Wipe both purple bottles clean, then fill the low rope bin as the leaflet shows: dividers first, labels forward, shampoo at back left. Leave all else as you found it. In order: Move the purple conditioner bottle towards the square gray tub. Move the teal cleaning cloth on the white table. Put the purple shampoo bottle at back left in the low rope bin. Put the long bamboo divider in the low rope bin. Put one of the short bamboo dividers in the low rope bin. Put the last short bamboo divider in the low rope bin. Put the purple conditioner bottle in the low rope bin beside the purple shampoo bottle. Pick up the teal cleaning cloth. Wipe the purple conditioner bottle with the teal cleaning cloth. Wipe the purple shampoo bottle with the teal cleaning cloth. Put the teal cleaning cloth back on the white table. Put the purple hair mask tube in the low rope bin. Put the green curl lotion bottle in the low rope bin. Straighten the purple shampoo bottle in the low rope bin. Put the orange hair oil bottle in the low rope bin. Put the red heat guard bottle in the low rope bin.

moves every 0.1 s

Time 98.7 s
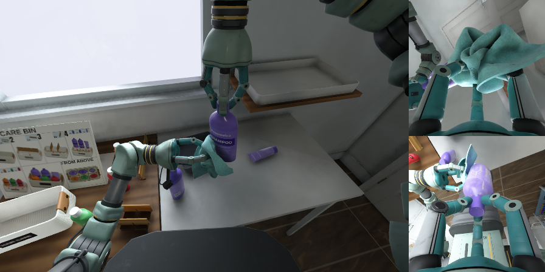C546 R506556327501599487581492442020t500483646i517507645m485511647e571512314 L497597327600492497508600499010t500514643i514493645m491496647e418632269 E497546

R499498498500479501500 L494436499e487477533
R500498498500479501500 L494436499e490475534
R500499498500479501500 L498436498e493473536
R500498497500479500500 L501443498e495473533
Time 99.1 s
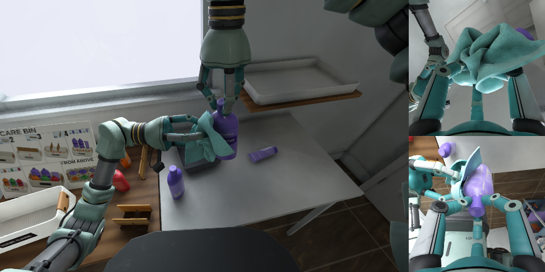C546 R506556327504599488593492465020t500483646i517507645m485511647e570510313 L495574327600493497507600499010t500514643i514493645m491496647e414624280 E497546

R499499497500479500500 L502479498e500490513
R499498497500479500500 L501520499e506510489
R498499497500479501500 L502550499e511525472
R498497497500479501500 L505561498e515528468
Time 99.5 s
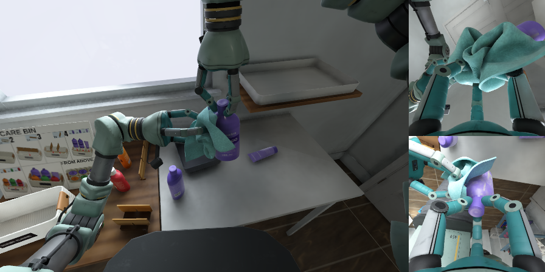C546 R506556327507599489599492490020t500483646i516508645m484510647e568508313 L494575327600493496507600499010t500514643i514493645m491496647e414624280 E497546

R499498498500478501500 L507563498e517525469
R500498498500479501500 L509564498e517522471
R500498498500479500500 L507563499e516518474
R500498498500480500500 L505559498e514514478
